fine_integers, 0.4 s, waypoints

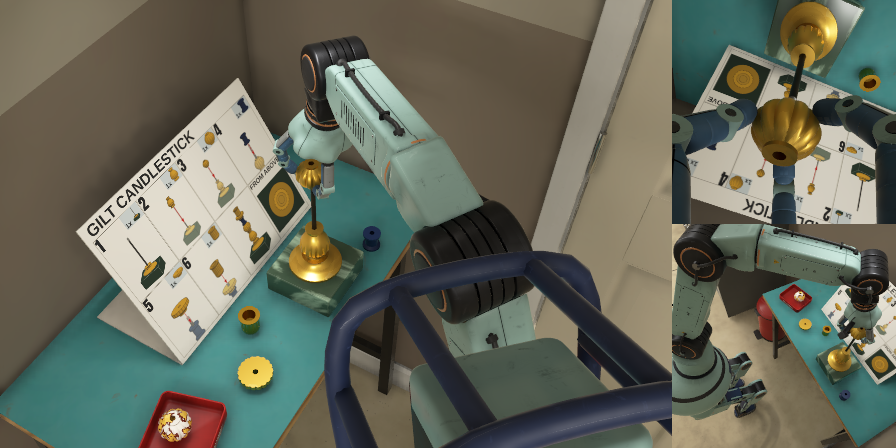R 427 -299 283, 23 -12 -97, 23 97 -6, 46, tips 0 -31 146, 27 16 146, -27 15 146. Base. Camera 1 430 1144, 30 -57 -76, -89 -47 0
42750,-29942,28304,3192,28813,-1331,4618,0,-3051,14609,2730,1615,14579,-2692,1547,14608,0,0,0

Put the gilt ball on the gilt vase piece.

42701,-29980,22554,3196,28813,-1330,3153,0,-1913,14247,1386,767,14123,-1295,719,14059,4,3,1
